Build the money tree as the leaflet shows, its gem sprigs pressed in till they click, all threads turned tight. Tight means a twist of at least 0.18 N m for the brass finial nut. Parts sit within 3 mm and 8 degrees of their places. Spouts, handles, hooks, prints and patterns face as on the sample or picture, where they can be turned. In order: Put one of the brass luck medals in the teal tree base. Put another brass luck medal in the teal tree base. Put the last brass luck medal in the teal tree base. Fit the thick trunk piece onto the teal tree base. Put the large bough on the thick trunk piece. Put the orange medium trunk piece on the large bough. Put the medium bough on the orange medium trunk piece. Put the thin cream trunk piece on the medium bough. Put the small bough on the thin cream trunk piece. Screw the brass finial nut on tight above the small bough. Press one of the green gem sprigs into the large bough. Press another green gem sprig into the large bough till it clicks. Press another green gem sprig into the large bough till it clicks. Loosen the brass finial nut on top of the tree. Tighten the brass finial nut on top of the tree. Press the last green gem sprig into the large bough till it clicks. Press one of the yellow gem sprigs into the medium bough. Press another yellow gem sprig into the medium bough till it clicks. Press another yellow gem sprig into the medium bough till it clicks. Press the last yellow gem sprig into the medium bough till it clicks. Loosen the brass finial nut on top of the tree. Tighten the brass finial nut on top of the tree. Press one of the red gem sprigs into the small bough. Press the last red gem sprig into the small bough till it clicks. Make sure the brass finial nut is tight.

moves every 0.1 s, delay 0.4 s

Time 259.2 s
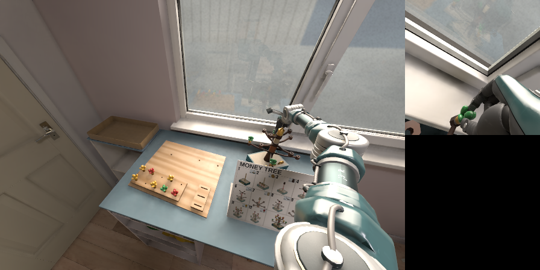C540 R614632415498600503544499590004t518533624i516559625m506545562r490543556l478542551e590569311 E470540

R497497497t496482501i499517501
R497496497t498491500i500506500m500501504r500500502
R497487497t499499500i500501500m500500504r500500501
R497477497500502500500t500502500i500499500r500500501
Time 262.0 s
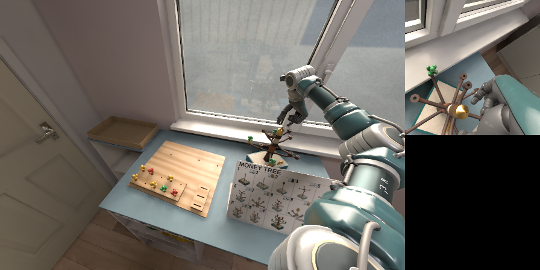C540 R599596385467594498594533509029t515516624i515578625m506543574r490540566l479539559e599559301 E470540

R500499500
hold
hold
hold
Rt500499500i500501500m500500501
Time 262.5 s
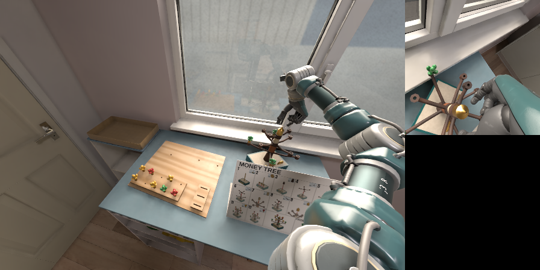C540 R599596385467594498594533509029t515516624i515578625m506543574r490540566l479539559e599559301 E470540

R499500498t500493501i501508501m499501511
Rt500483501i504518501m498515535
Rt500476499i507524499m499537547
Rt500478498i506516499m501558538
Ri505511498m502544519
Rm501528503
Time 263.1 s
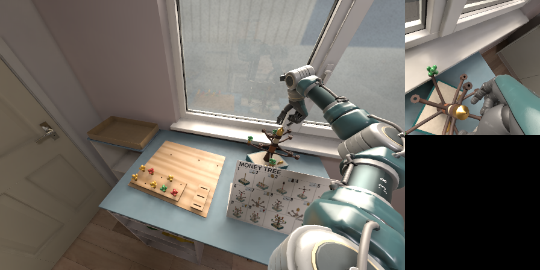C540 R599596386467594498594533509032t515515625i515580626m506543577r490540566l479539559e599559302 E470540

Rm500512499
hold
Rt500507501i500495501m500495499
Rt500512502i500489501m500489500
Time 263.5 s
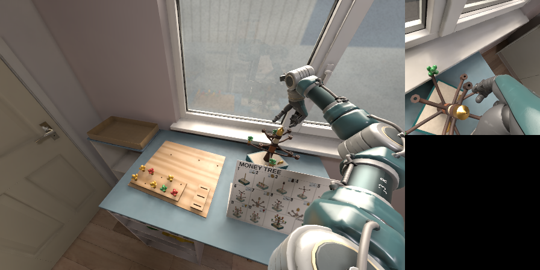C540 R599596386467594498594533509095t515489623i522603625m506594626r490540566l479539559e599559302 E470540

Rt500517502i500488501m500488500
Rt500514500i500489500m500488500
Rt500510500i500489500m500488500
Rt500510500i500489500m500488500
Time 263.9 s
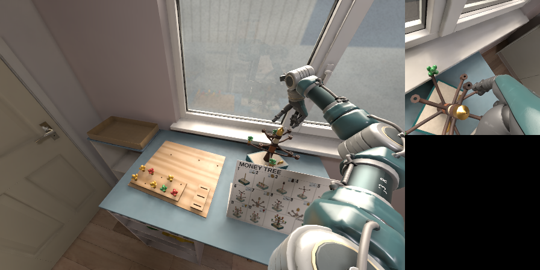C540 R599596386467594498594533509096t515489623i523604625m506604625r490540566l479539559e599559302 E470540

Rt500506500i500490500m500495500
Ri500496500m500495500
Rt500498500i500501500m500499500
Rt501506499i500497499m500495499r500500499
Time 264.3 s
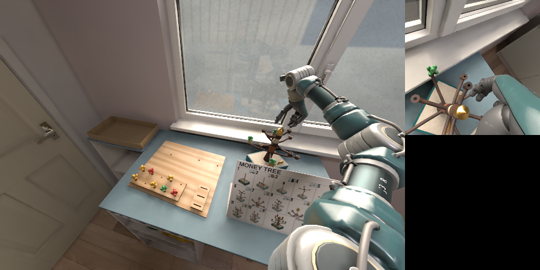C540 R599596386467594498594533509067t515507624i523589626m506588625r490540566l479539559e599559302 E470540

Rt500501500i500498500m500499500r499500500
Rt500506500i500497500m500497500
Rt500499500i501500500m500501500r500500501
Rt500499500
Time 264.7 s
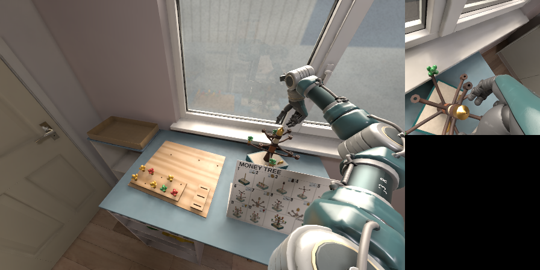C540 R599596386467594498594533509054t515512625i523582626m506581625r490540566l479539559e599559302 E470540

Ri500501500
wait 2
R500506498t500505500i500495500m500496500
R500514498
R501519499t500505500i500495500m500496500
R501520499t500504500i500496500m500496500
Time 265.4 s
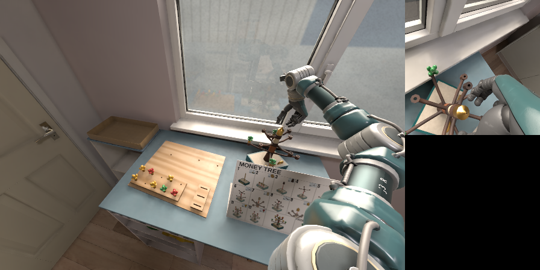C540 R599596386467594498594533509050t515514624i524580625m506580625r490540566l479539559e599559302 E470540

R500516498t500508499i500496500r500500499
R500510498t500501500i500498500m500499500r500500499
R500504498t500505499i500497499m500497499
Rt500498500i500501500m500499500r500500501
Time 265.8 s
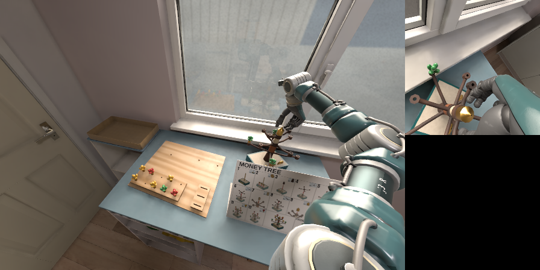C540 R599602386467594498594533509042t515519624i524575625m506576625r490540566l479539559e599559301 E470540

Ri500501500r500500501
hold
hold
hold
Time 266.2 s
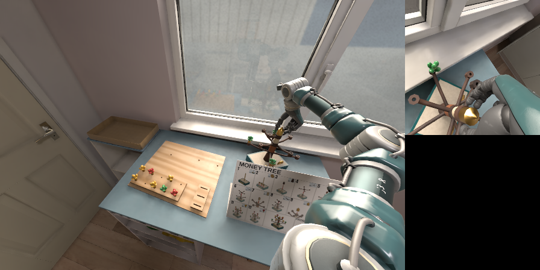C540 R599607386467594498594533509034t515523624i524571625m506573625r490540565l479539559e600560301 E470540

R499500497t500504500i500495500m500495500
Rt500510500i500489500m500490500
R500500497500499500500t500505500i500498500m500498500r500500499
Rt501517495i499494498m500493497r500500497l500501498
R499499498500498500500t503531488i498488495m500488494l501500497
R499499498500497500500t504536484i498483494m500483493r500500497l501501497
R500499499500496500500t503531487i498486495m500484493r500500497l501501498
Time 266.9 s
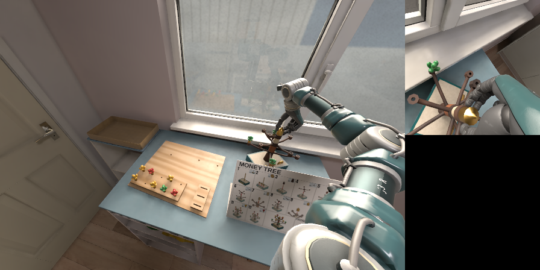C540 R599607386467594498594533509026t515526624i524566626m506568626r490540566l479539559e600560300 E470540

R500499499501493500500t502534486i498484495m499481493r500500497l501500498
R500499499501489501500t502537482i497482494m499479491r500500497l500500498
R500499499500485501500t503540480i497480493m499478490r500500497l500500498
R499499499500481501500l500500498
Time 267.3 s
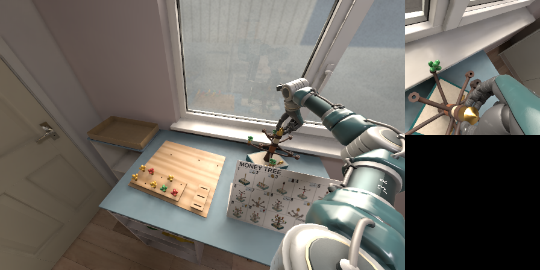C540 R599607386468595496594533513023t517529624i524566624m506569625r490540563l479539556e600560300 E470540

R499499499500478501500t501541479r500501497l500501498
R499499499500475501500
R499499500500473501500t498539480l500501499
R498499500500470501500
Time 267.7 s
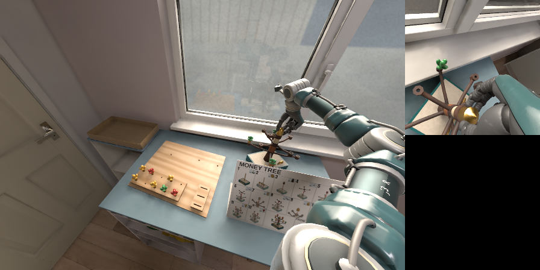C540 R599607386469595491590532530022t519529624i523565624m504567625r490540559l479540554e601560299 E470540

R498499500500467501500t494538481r499501499l500501499
R498499500500463502500t491537481
R497499499500459502500
R497499499500454502500t485534483m504482491r500501499
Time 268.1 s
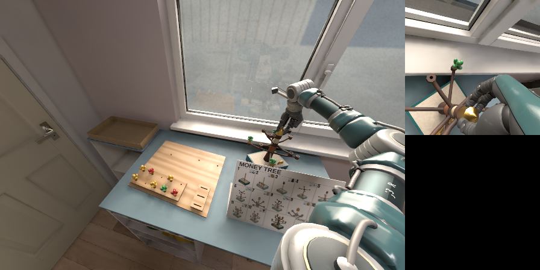C540 R599607386474595481576533557020t523531623i523565624m502565624r490541557l479541552e603559297 E470540

R496499499500450502500t481531484m505483492
R496499498499449502500t481530485i498481493m505484492r500501499
R496500497499448502500t481530485i498483494m504484492e491501513
R497501496499448501500t484532485i498487496m502484493
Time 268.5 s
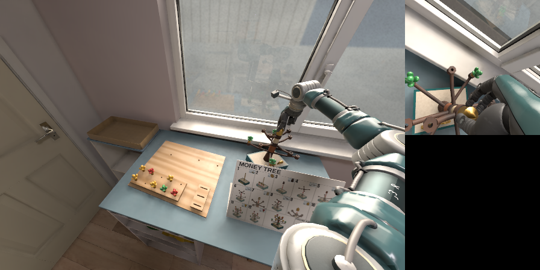C540 R599607386490594469528533590015t529535622i523565625m501564624r490542556l478542551e603559296 E470540

R501501497499449501500t489533485i499495498m500485494
R502501498499449501500t491532486i499497499m499485494
R502501499499449500500t492530487m499485494
R502502499498449500500t495529488e478498525
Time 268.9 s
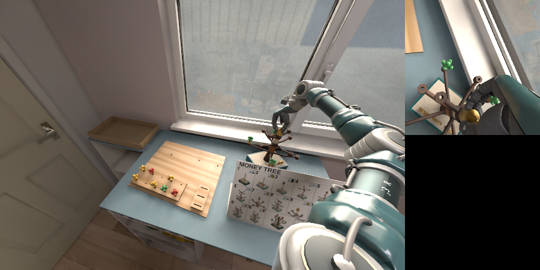C540 R598608386514594470458533585020t516528624i523559623m507567624r490543556l478542551e602560299 E470540

R501503500498453500500t499529487i499494498m498481492
R500503502499470500500t511533485i498489496m497480492
Rt513534484i498488495m496478491
R498503502499498499500t513536483i498488495
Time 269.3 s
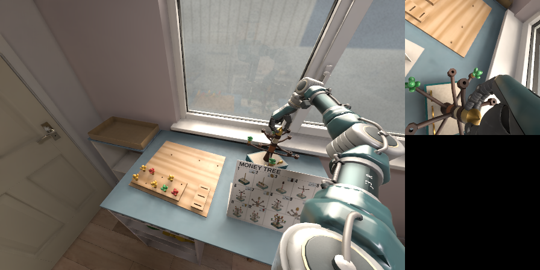C540 R599607386530595488411532533019t508530623i523560623m509570625r490543556l478542551e596562307 E470540

Rt507533485m498479492
Rt501528488i498488495m500483493
Rt497524491i498491497m500486495r500500501l500500501
Rt494519493i498494498m499490496r500500502
